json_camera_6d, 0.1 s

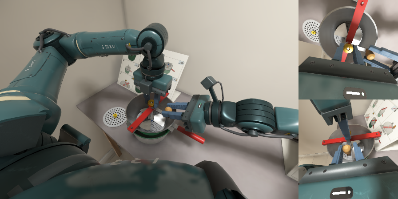R 66 36 369, -75 0 67, 53 -60 60, 31. L 9 10 397, 0 70 72, 84 38 -37, 28. Base. Camera 478, 0 -71 -70
{"right": {"position": [0.066, 0.036, 0.369], "rotation": [-0.400, -0.799, -0.450, 0.532, -0.602, 0.596], "gripper": 0.031}, "left": {"position": [0.009, 0.010, 0.397], "rotation": [0.535, -0.607, 0.587, 0.845, 0.385, -0.372], "gripper": 0.028}, "base": [0.000, 0.000, 0.000]}

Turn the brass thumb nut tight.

{"right": {"position": [0.066, 0.036, 0.369], "rotation": [-0.400, -0.799, -0.450, 0.532, -0.602, 0.596], "gripper": 0.031}, "left": {"position": [0.009, 0.013, 0.399], "rotation": [0.894, -0.319, 0.314, 0.448, 0.637, -0.627], "gripper": 0.000}, "base": [0.000, 0.000, 0.000]}
